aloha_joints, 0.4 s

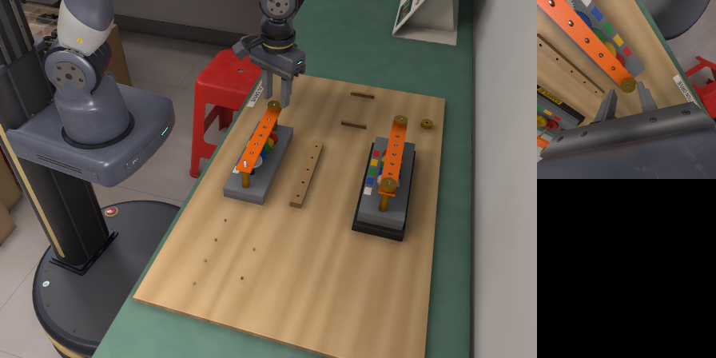R joints -21 26 93 0 61 129, 443 150 925, -1 0 -100, -95 30 0, 38. Torso joints 447. Base. Camera 773 -647 1521, -29 66 -70, 92 40 0
[-0.371, 0.460, 1.629, 0.003, 1.056, 2.250, 0.34, 0.447, 0.000, 0.000, 0.000]

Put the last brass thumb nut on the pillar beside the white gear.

[-0.413, 0.568, 1.440, -0.054, 1.167, 2.041, 0.34, 0.447, 0.000, 0.000, 0.000]
